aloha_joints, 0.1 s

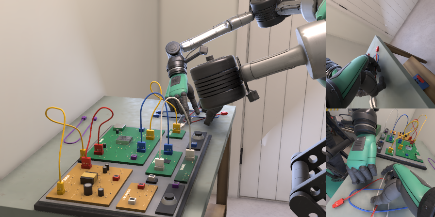R joints 88 48 -108 72 138 -73 -70, 453 -212 15, -42 3 -91, 7 100 0, 54, tips 15 0 125, 15 94 126, 6 43 74, -10 40 66, -22 39 59. L joints 75 9 -98 94 46 -43 0, 403 -190 1, 37 -1 -93, 4 100 1, 4, tips 18 -33 106, 18 -61 108, 6 -43 74, -10 -40 66, -21 -39 60. Torso joints 248. Base. Camera 185 1162 514, 24 -91 -32, -97 -26 0
[1.315, 0.153, -1.718, 1.642, 0.799, -0.756, 0.000, 0.04, 0.018, -0.033, 0.106, 0.018, -0.061, 0.108, 0.006, -0.043, 0.074, -0.010, -0.040, 0.066, -0.021, -0.039, 0.060, 1.536, 0.835, -1.880, 1.253, 2.409, -1.267, -1.230, 0.56, 0.015, 0.000, 0.125, 0.015, 0.094, 0.126, 0.006, 0.043, 0.074, -0.010, 0.040, 0.066, -0.022, 0.039, 0.059, 0.248, 0.000, 0.000, 0.000]

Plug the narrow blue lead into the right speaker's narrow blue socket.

[1.331, 0.156, -1.705, 1.665, 0.811, -0.777, 0.005, 0.04, 0.018, -0.034, 0.106, 0.018, -0.061, 0.108, 0.006, -0.043, 0.075, -0.010, -0.040, 0.066, -0.021, -0.039, 0.060, 1.549, 0.846, -1.874, 1.267, 2.405, -1.276, -1.216, 0.51, 0.014, 0.003, 0.125, 0.015, 0.090, 0.126, 0.006, 0.043, 0.074, -0.010, 0.040, 0.065, -0.021, 0.039, 0.058, 0.248, 0.000, 0.000, 0.000]
